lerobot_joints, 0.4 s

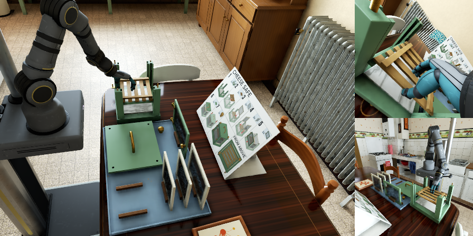R joints -30 26 22 129 -94 40 134, 366 247 115, 5 -3 -100, 100 -3 5, 45, tips 14 12 105, 17 69 105, 3 69 105. Torso joints 576. Base. Camera 311 -773 889, 23 69 -69, 97 -24 8
{"j1.pos": -30.3, "j2.pos": 26.2, "j3.pos": 22.2, "j4.pos": 129.2, "j5.pos": -93.7, "j6.pos": 39.8, "j7.pos": 133.6, "grip.pos": 55, "thumb_x.pos": 13.5, "thumb_y.pos": 11.7, "thumb_z.pos": 104.7, "index_x.pos": 17.2, "index_y.pos": 68.8, "index_z.pos": 105.4, "middle_x.pos": 3.4, "middle_y.pos": 69.2, "middle_z.pos": 105.3, "t1.pos": 575.9, "forward.pos": 0.0, "left.pos": 0.0, "turn_left.pos": 0.0}

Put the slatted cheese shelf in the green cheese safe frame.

{"j1.pos": -30.4, "j2.pos": 26.2, "j3.pos": 22.2, "j4.pos": 129.2, "j5.pos": -93.8, "j6.pos": 39.8, "j7.pos": 133.8, "grip.pos": 65, "thumb_x.pos": 13.5, "thumb_y.pos": 7.6, "thumb_z.pos": 104.8, "index_x.pos": 17.2, "index_y.pos": 72.7, "index_z.pos": 105.8, "middle_x.pos": 3.3, "middle_y.pos": 73.4, "middle_z.pos": 105.6, "t1.pos": 575.9, "forward.pos": 0.0, "left.pos": 0.0, "turn_left.pos": 0.0}
